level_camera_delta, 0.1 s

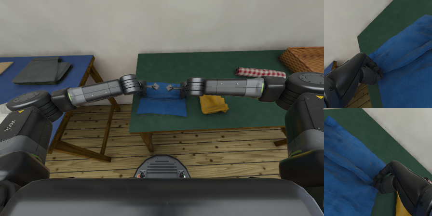R 121 517 402, 1 100 1, 3 -1 100, 0, tips 14 36 124, 22 49 125, 8 49 125, -13 47 122, -28 49 110. L -108 517 413, 1 100 1, -4 1 -100, 0, tips 17 -37 125, 22 -51 126, 6 -48 125, -13 -47 122, -27 -49 110. Base. Head 0 54. Camera 1332, 0 85 52, 100 0 0

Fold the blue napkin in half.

R501489505499500500500t505535483i497481490m497489495r500500500l500500500 L499489506499500500500t503463482i497521490m499509495r500499500l500500500
